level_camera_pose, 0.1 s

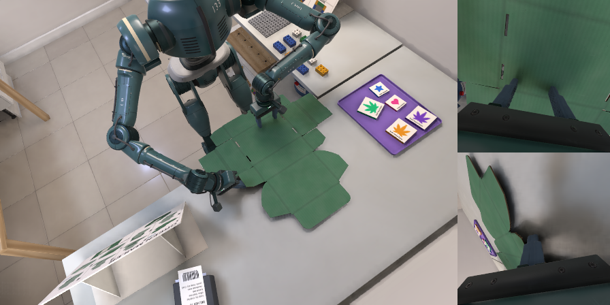R -82 948 325, 66 73 15, -72 68 -17, 0. L 23 941 596, 5 100 -7, -86 0 -52, 63. Base. Camera 1765, -13 89 44, 99 14 0
R480737331566573515428568483000 L506735399505600493414500448063 B500500500

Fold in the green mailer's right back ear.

R480736331566573515428568483000 L509733394505600493414500448072
